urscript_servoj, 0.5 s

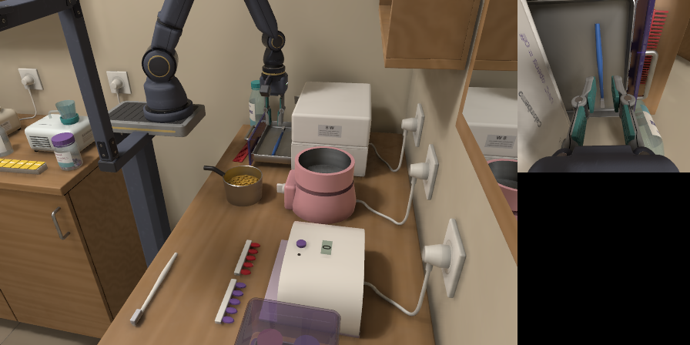R joints -20 23 9 133 -7 25 -55, 371 139 109, -1 0 -100, -100 0 1, 22. Camera 597 -902 568, -22 83 -51, 97 24 -4
servoj([-0.3502, 0.4008, 0.1520, 2.3227, -0.1264, 0.4338, -0.9633])
rq_move(197)

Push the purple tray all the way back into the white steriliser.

servoj([-0.3800, 0.3158, 0.3151, 2.4746, 0.0644, 0.5277, -0.9393])
